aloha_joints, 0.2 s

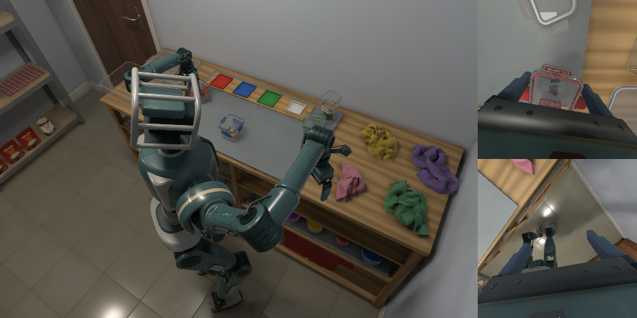R joints -16 134 35 104 -47 90 -146, 384 -289 368, 0 0 -100, 0 -100 0, 110. L joints 89 104 -97 81 -89 83 -4, 262 669 107, 0 0 -100, -32 95 0, 98. Torso joints 419. Base. Camera -6 -768 1254, 20 60 -78, 91 -41 -9
[1.559, 1.811, -1.690, 1.414, -1.548, 1.444, -0.075, 0.90, -0.281, 2.334, 0.606, 1.823, -0.816, 1.567, -2.546, 1.00, 0.419, 0.000, 0.000, 0.000]

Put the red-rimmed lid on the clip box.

[1.549, 1.806, -1.709, 1.410, -1.540, 1.416, -0.076, 1.00, -0.281, 2.334, 0.605, 1.823, -0.816, 1.567, -2.546, 1.00, 0.419, 0.000, 0.000, 0.000]
